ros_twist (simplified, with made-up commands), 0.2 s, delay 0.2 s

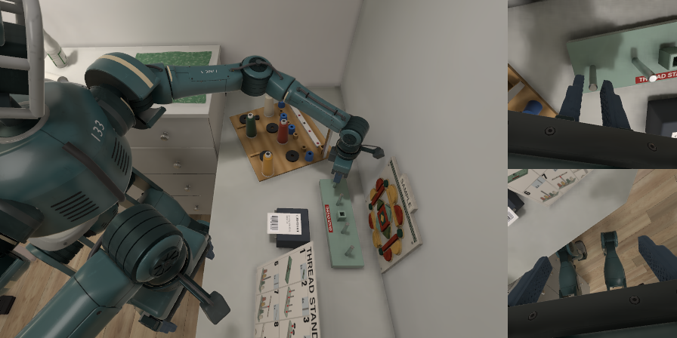R 399 -99 374, 0 0 -100, 0 -100 0, 110. L 572 413 95, 1 0 -100, 0 -100 0, 22. Base. Camera 553 -143 858, -26 51 -82, 91 41 -4

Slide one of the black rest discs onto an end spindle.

right_twist: {linear: {x: 0.000, y: 0.000, z: 0.000}, angular: {x: 0.00, y: 0.00, z: 0.00}}
right_gripper: {position: 0.110}
left_twist: {linear: {x: -0.167, y: 0.026, z: 0.103}, angular: {x: -0.01, y: -0.16, z: -0.13}}
left_gripper: {position: 0.062}
cmd_vel: {linear: {x: 0.000, y: 0.000}, angular: {z: 0.00}}
